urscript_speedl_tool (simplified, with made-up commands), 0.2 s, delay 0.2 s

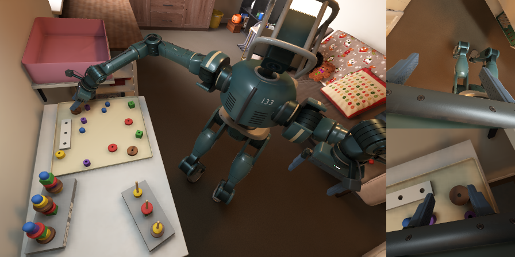R -455 701 671, -62 77 -15, -24 0 97, 60. L 438 458 245, 0 100 0, -81 0 58, 110. Base. Camera 778, 13 76 64, 98 -17 0

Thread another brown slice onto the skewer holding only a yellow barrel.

right: speedl(in_tool([-0.005, 0.006, 0.009, 0.00, 0.00, 0.00]), a=5)
right: rq_move(116)
left: speedl(in_tool([0.000, 0.000, 0.000, 0.00, 0.00, 0.00]), a=5)
left: rq_move(0)
set_base([0.000, 0.000, 0.00])
